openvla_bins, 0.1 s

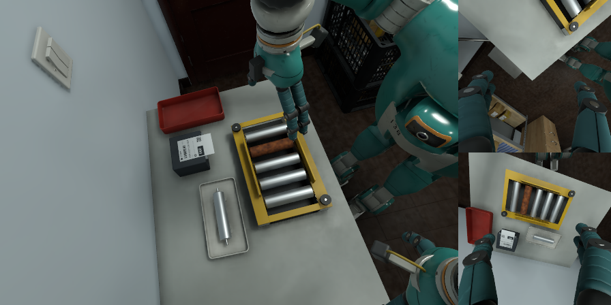R 86 -94 453, 13 41 90, 52 75 -41, 126, tips 0 -75 146, 12 74 147, -12 74 147. L 269 204 381, 13 41 90, 55 -78 28, 126, tips 0 75 145, 12 -74 147, -12 -74 147. Base. Camera 1547, -13 -41 -90

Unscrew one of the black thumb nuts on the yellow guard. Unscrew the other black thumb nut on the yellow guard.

127 127 134 129 130 129 255 128 129 128 128 127 128 128 127 128 127 124 133 129 131 135 255 128 126 128 128 130 128 128 130 128 128 128 128
